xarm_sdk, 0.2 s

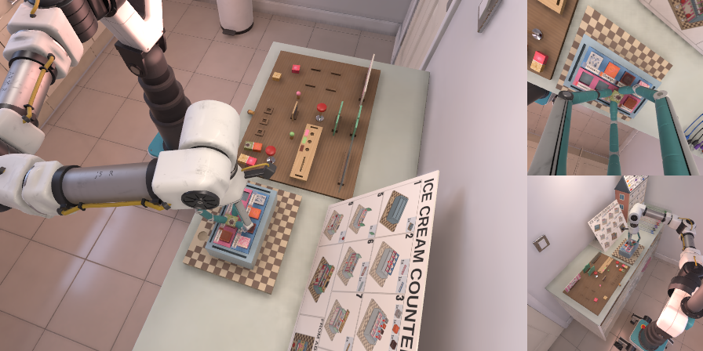R 511 -419 954, 0 -4 -100, 8 -100 4, 18, tips 0 -14 198, 15 6 199, -15 6 199. Base. Camera 695 -618 1615, -22 43 -88, 92 39 -4
arm.set_servo_cartesian([511.2, -418.9, 954.3, 177.7, 0.2, 4.6])
arm.set_gripper_position(87)
arm.move_thumb(0.0, -13.5, 197.5)
arm.move_index(15.2, 5.6, 198.7)
arm.move_middle(-15.3, 5.5, 198.8)
base.move(0.0, 0.0, 0.0)

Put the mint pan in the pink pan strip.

arm.set_servo_cartesian([511.1, -419.1, 953.8, 177.7, 0.2, 4.6])
arm.set_gripper_position(15)
arm.move_thumb(0.0, -12.7, 197.3)
arm.move_index(7.2, 3.8, 196.3)
arm.move_middle(-7.2, 3.7, 196.3)
base.move(0.0, -0.1, 0.0)
